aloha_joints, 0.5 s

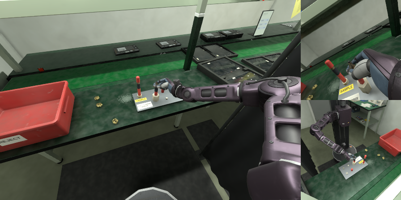R joints 93 49 -124 96 129 20 43, 606 -114 876, 29 89 -34, 95 -31 0, 0, tips 14 37 101, 14 47 103, 5 38 53, -8 36 47, -18 35 43. Torso joints 555. Camera 125 -18 1280, 68 -10 -72, -15 -99 0
[1.628, 0.857, -2.172, 1.667, 2.248, 0.345, 0.754, 0.00, 0.014, 0.037, 0.101, 0.014, 0.047, 0.103, 0.005, 0.038, 0.053, -0.008, 0.036, 0.047, -0.018, 0.035, 0.043, 0.555]

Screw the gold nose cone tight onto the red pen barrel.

[1.660, 0.865, -2.221, 1.694, 2.322, 0.393, 0.707, 0.00, 0.017, 0.060, 0.088, 0.019, 0.021, 0.088, 0.005, 0.038, 0.053, -0.008, 0.036, 0.047, -0.018, 0.035, 0.043, 0.554]
